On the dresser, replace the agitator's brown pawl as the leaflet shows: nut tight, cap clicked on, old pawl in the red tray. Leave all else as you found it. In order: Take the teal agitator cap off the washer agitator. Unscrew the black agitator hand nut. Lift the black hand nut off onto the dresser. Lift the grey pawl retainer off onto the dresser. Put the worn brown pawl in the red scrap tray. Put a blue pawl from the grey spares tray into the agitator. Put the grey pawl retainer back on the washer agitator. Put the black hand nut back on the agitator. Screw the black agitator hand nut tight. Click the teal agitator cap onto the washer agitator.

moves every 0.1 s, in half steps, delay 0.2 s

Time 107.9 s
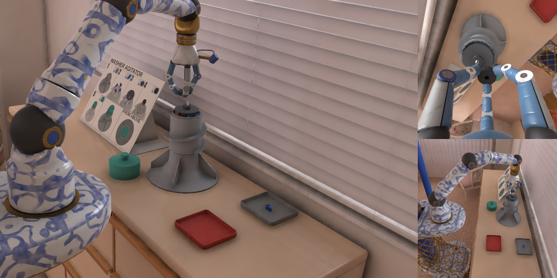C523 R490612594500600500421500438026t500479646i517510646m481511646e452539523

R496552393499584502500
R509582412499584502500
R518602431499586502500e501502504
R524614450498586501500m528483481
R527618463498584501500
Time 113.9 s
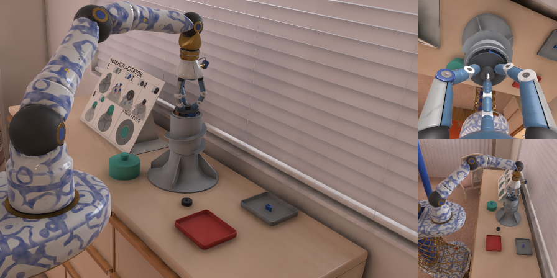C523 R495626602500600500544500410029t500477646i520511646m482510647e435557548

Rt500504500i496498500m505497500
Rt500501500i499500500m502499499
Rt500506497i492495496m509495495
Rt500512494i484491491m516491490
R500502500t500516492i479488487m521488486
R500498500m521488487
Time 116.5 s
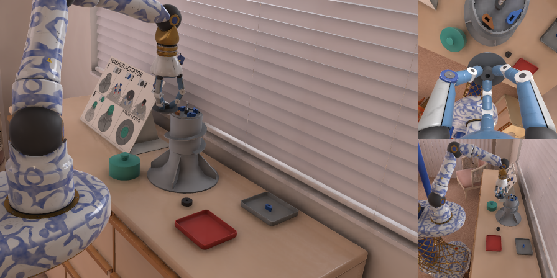C523 R478621577500600501562501421019t500482646i516509646m486508646e417534528

R476622465500470500500
R482626472500470500500
R488626480500470500500
R492626488500470500500
R493624491502470499500
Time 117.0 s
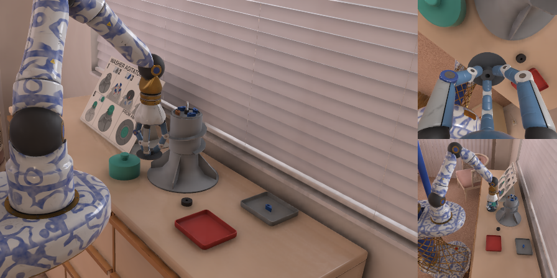C523 R469654564500600500582500443019t500482646i516509646m486508646e419537531

R497596497502470499500
R500564500502472499500e538532525
R501540502502484499500e525522516
R500524500e517514508
R500512500502500501500e509506502
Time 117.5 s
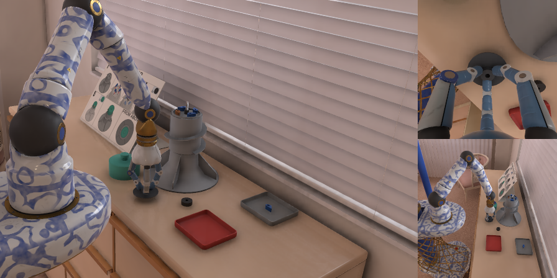C523 R468682562500600499595500469019t500482646i516509646m486508646e430550543

hold
hold
R500502500500500500500
Rt500511495i485492492m516493492
Rt500504499i495497498m506497498
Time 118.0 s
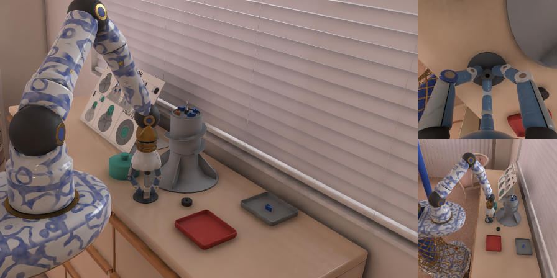C523 R468685562500600500596500471019t500482646i516509646m486507646e432552544

R500500500500498500500t500499500i501500500m499500500
Rt500499500i501501500m499501500
Rt500498500i501501500m498501500
Rt500498500i502501500m498501500
R501496502t500496500i503502500m497502500
R500480500i503502500m496502500
R500460500500498500500t500498500m496503500
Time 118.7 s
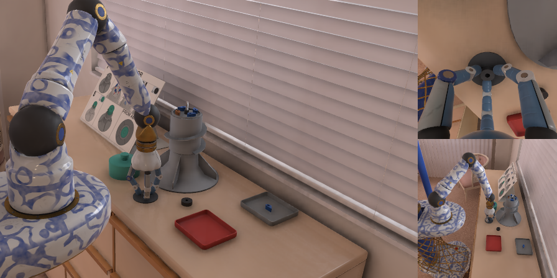C523 R468685562500600500596500472025t500479646i518510646m483508646e432552544

R500434500500488500500
R501414504500478500500
R504398505500476500500t500499500i501500500
R507388509498474501500
R510384514498474501500m499501500
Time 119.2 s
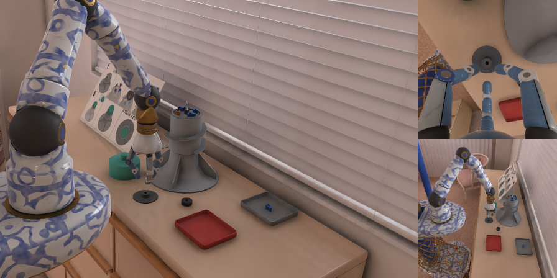C523 R468669563500600501599500483032t500476646i521512646m479512646e427543537

R512384522498474501500
R516388527498474501500e489472461
R520390536498474499500
R525396547498474499500
R532404557498472501500
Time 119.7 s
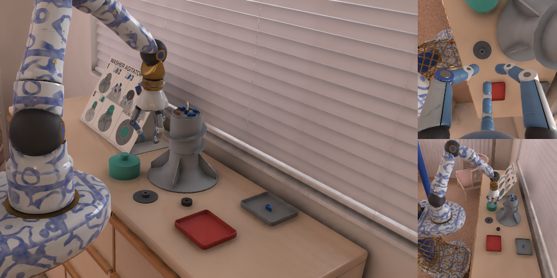C523 R471637568500600501600500508034t500475646i521512646m478512646e422531522

R540416570500472500500
R545434581500474500500
R548460591500474500500
R550486590500474500500
R536510565500474500500
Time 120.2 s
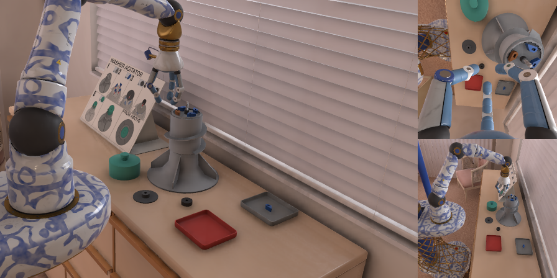C523 R482614587500600500594500533034t500475646i522512646m478513646e427534526

R523526537502474499500
R509534516502484499500
R504538505502494499500
R500526500
hold
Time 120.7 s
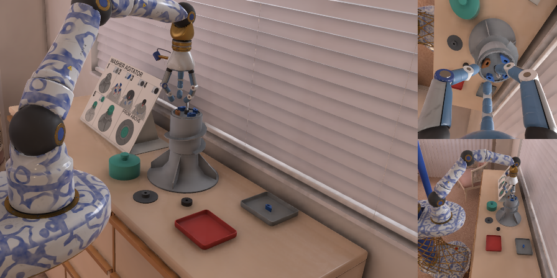C523 R489620599500600499586501551034t500475646i522512646m478513646e437545538

hold
hold
R501508502500504500500t500502500i498499500m502499500
R499516502t500504500i496498500m504498500e494508510
R499522502500502500500
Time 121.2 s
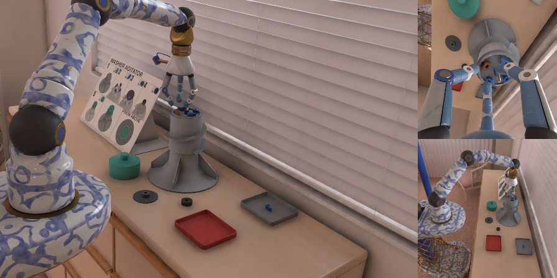C523 R489622599500600500586500551034t500475646i521512646m478513646e436546538

R500522500500502500500t500504500i497498500m504498500
R499520498t500503499i496498498m504498498
R500518500t500501500i499500500m501499500
R500512500t500503499i495497498m505497498
R500508500t500509497i489494495m511494495
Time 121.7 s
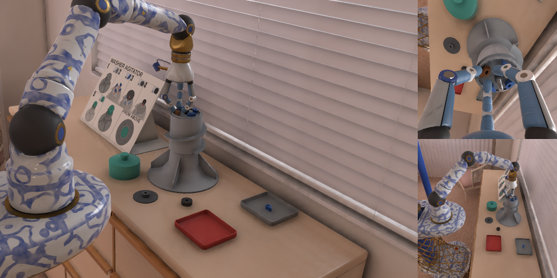C523 R488628599500600500587500549022t500481646i516509645m483510645e436547540

Rt500501500i499500500m501500500
Rt500497502i504503503m496502503
Rt500496502i506503503m494503503
Rm496502502
Rt500501501i499499500m502499500
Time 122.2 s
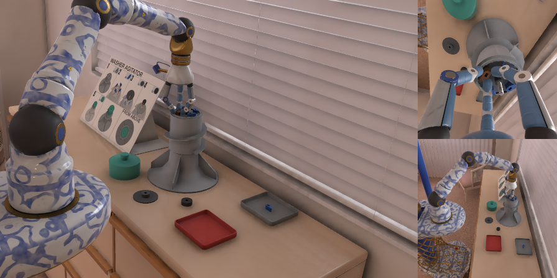C523 R488629599500600500587500549019t500483646i515509646m485509646e436548541

Rt500505500i496497500m505497500
R500500500500498500500t500505500
Rt500506500i496498500m505497500
Rt500501500i495498500m501500500
Rt500502499i499500500m502499499
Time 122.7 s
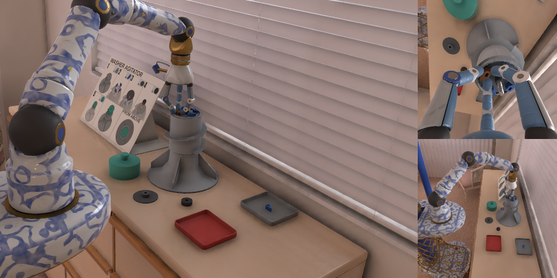C523 R488629599500600500587500550016t500484647i514507647m486508647e436548541

Rt500505497i495497497m506496496
Rt500509496i492495495m511494494
Rt500511495i489494493m512493493
R502498499i490494494
R502492499i491494495m511493494
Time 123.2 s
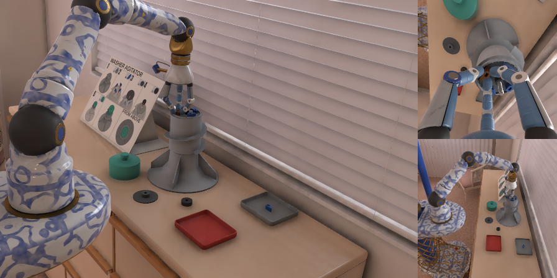C523 R488629599500600500587501550013t500484647i511507646m488507646e436548541

R502484499t500511495
R500476500
R500470500
R500466500
R500478500
